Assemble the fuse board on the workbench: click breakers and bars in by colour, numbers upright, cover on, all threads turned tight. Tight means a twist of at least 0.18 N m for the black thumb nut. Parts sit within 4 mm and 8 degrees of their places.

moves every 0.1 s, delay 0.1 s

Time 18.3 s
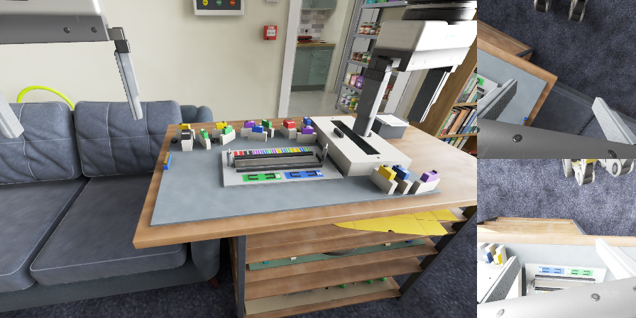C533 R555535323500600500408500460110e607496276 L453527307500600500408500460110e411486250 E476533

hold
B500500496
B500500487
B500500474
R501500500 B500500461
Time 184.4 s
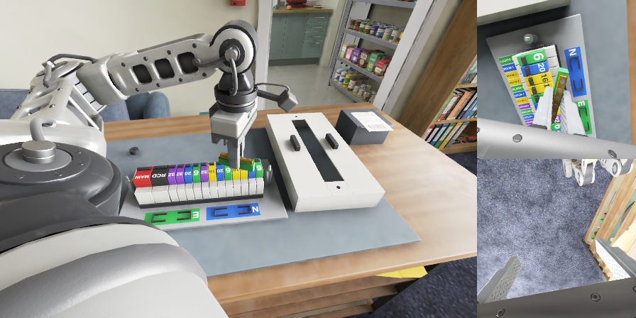C539 R606533205500600500434500575110e576494139 L497574333500600500467500406012e430538339 E549540

R500500501 L499500500 B500500567
R500500501 B500500569
B500500566
B500500559
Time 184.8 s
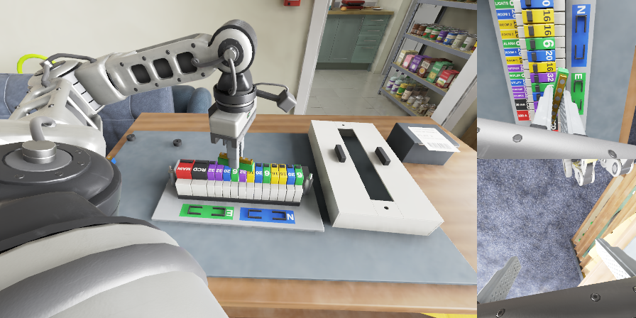C539 R606533205500600500434500575110e577494141 L497575333500600500467500406012e427538338 E549540

B500500548
B500500534
R500500499 B500500517
L501499500
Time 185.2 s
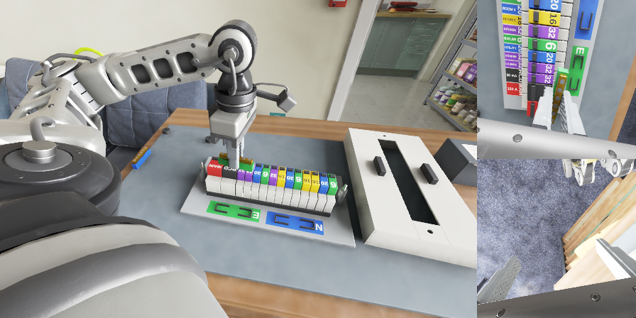C540 R606533205500600500434500575110e577493140 L497575333500600500466500406012e428538338 E549540

R500500498
L501500500
hold
hold
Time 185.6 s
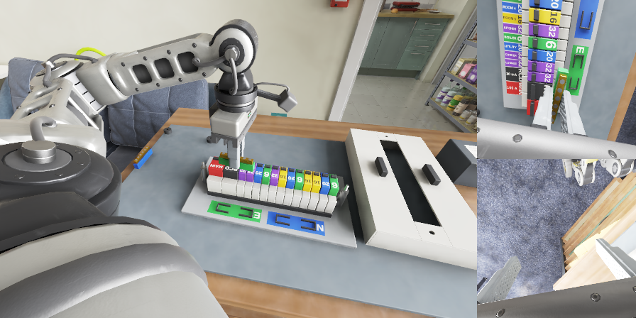C539 R606533205500600500434500575110e577494141 L497574333500600500466500406012e428538338 E549540

hold
L499504494500498500500
L499509488500497500500
L499517483500495500500
L498524480500494500500
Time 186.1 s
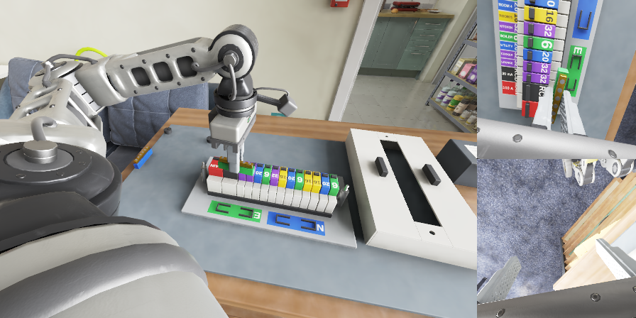C539 R606533205500600500434500575110e577494141 L497576332500600500468500405012e427538338 E549540

L498530481500495500500
L499532485499496499500
L500527491499497499500
L499518496
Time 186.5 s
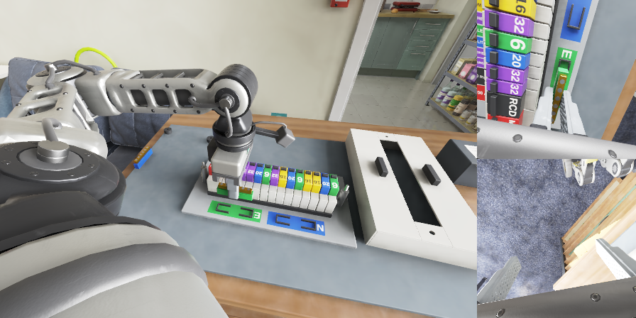C539 R606533205500600500434500575110e577494141 L497588323500600500476500403012e426539337 E549540

L500508498
hold
L500500500
hold
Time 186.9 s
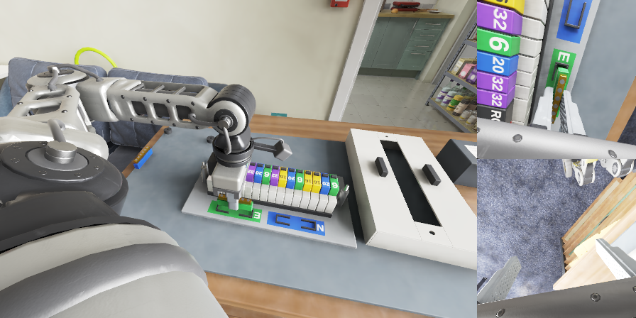C539 R606533205500600500434500575110e577494141 L496593322500600500477500403012e426540336 E549540

hold
L500503501
L499507501
L499508500
L500507500501500500500
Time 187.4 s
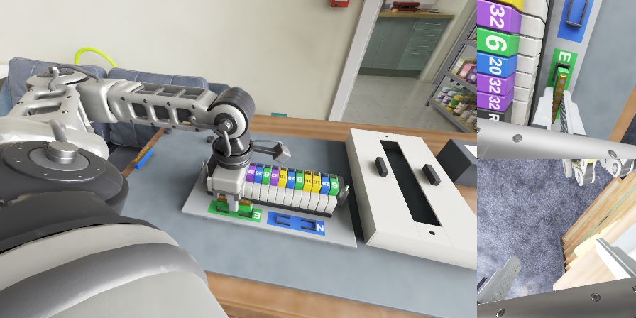C539 R606533205500600500434500575110e577494141 L496595322500600500477500403012e425540336 E549540

L499505501
L498503500
L499502499
L501501498
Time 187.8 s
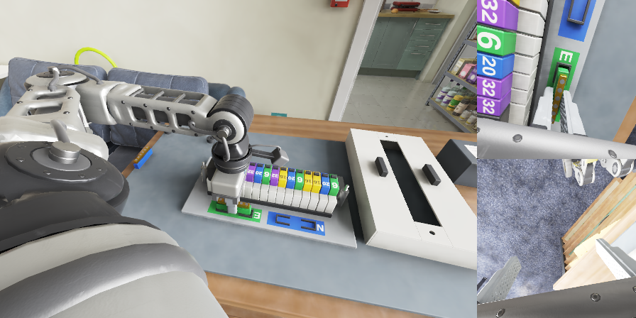C539 R606533205500600500434500575110e577494141 L496597323500600501477501403012e425540336 E549540

L503501498
L504501500
L502501502
L500501503500500500500
